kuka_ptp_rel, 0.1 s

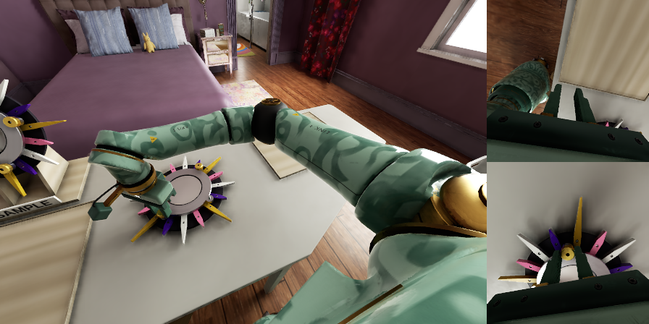R joints 97 13 -88 92 -136 110 97, 520 -11 50, 0 0 -100, 81 58 0, 25. L joints 98 67 -67 132 145 -130 7, 414 276 163, -1 0 -100, 96 -27 -1, 24. Torso joints 173. Base. Head -37 46. Camera 210 -48 469, 55 -42 -72, -60 -80 0

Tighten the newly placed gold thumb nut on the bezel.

R: PTP_REL {A1 -1.32, A2 -0.19, A3 1.65, A4 -0.03, A5 -2.43, A6 2.13, A7 11.46}
R: GRIP(15.8)
